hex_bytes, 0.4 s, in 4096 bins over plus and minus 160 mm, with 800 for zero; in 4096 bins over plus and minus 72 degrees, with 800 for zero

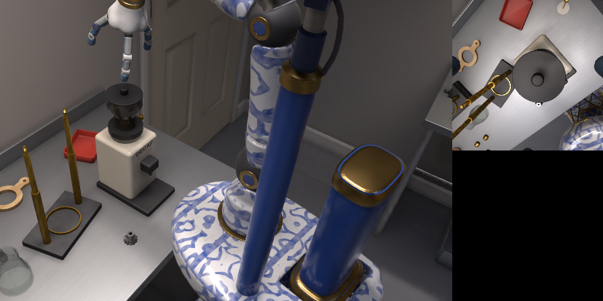R -185 611 993, -19 97 14, 94 22 -25, 136, tips 0 -77 147, 66 38 147, -66 38 147. Base. Camera 1073, 7 67 74, 99 -11 0

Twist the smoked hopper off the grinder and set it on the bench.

7DD83B8E571D7B287935980084B8037C27D680483E7D6804800800800
